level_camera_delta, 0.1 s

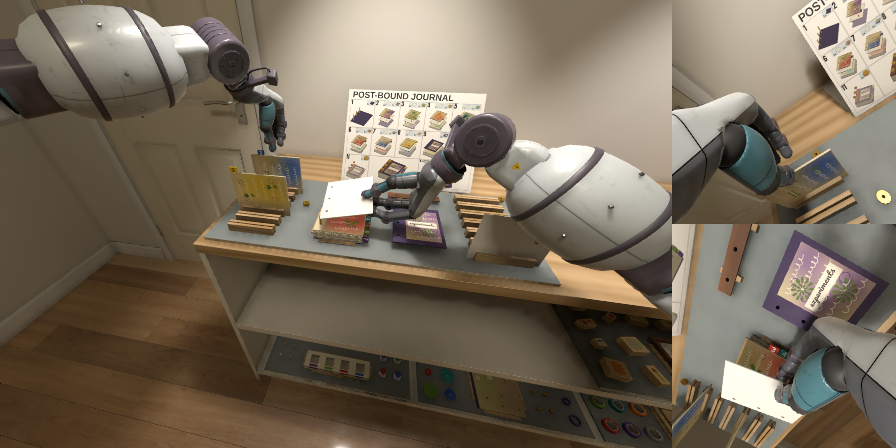R 81 307 499, -91 26 31, 28 96 0, 0, tips 21 49 153, 29 66 155, 6 68 153. L -170 242 690, 0 100 7, -22 7 -97, 13, tips 21 -41 154, 29 -74 154, 6 -75 155. Base. Camera 413, 0 61 79, 100 0 0

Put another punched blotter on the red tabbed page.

R492507502497505505500t501512496i500492497m500498499 L493505504502496498499t500500500 B500500500
